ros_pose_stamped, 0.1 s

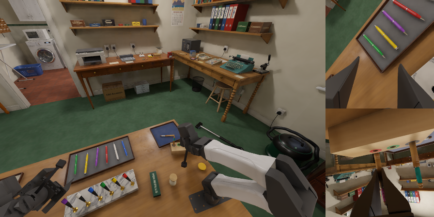R 331 -287 84, 80 -29 -52, 33 94 -1, 9. L 293 305 117, 72 -5 -69, -58 -59 -57, 75. Camera -77 -26 661, 77 -24 -59, -29 -96 0
right_pose: {position: {x: 0.3314, y: -0.2868, z: 0.0842}, orientation: {x: 0.142, y: 0.861, z: -0.086, w: 0.481}}
right_gripper: {position: 0.0088}
left_pose: {position: {x: 0.2931, y: 0.3053, z: 0.1171}, orientation: {x: -0.815, y: 0.425, z: -0.362, w: 0.158}}
left_gripper: {position: 0.0750}

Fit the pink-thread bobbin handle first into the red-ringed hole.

right_pose: {position: {x: 0.3304, y: -0.2872, z: 0.0814}, orientation: {x: 0.141, y: 0.862, z: -0.087, w: 0.479}}
right_gripper: {position: 0.0000}
